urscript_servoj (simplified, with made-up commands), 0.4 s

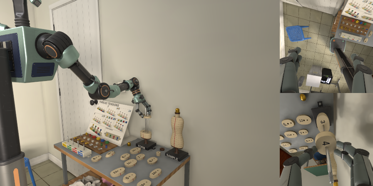R joints 35 7 62 -21 -97 9, 589 -404 235, -3 -44 -90, 96 -25 9, 45, tips 0 -32 145, 12 33 146, -12 28 146. L joints 13 120 139 -60 77 -48, 314 327 548, 0 0 -100, 0 -100 0, 126, tips 0 75 145, 12 -74 147, -12 -74 147. Torso joints 925. Base. Camera -498 -995 591, 85 50 -16, 50 -87 -2
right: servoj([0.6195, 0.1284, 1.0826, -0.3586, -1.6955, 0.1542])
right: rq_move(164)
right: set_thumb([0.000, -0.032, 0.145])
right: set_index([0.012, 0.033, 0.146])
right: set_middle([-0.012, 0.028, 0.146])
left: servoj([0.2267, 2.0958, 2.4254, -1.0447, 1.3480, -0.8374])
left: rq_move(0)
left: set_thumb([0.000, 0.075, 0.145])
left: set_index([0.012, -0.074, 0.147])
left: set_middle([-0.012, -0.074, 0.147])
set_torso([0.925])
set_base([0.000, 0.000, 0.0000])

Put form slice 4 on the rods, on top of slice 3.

right: servoj([0.6455, 0.1129, 0.8043, -0.3718, -1.4581, 0.2508])
right: rq_move(193)
right: set_thumb([0.000, -0.021, 0.143])
right: set_index([0.012, 0.023, 0.145])
right: set_middle([-0.012, 0.021, 0.144])
left: servoj([0.2277, 2.0930, 2.4256, -1.0460, 1.3506, -0.8364])
set_base([0.000, 0.000, 0.0001])
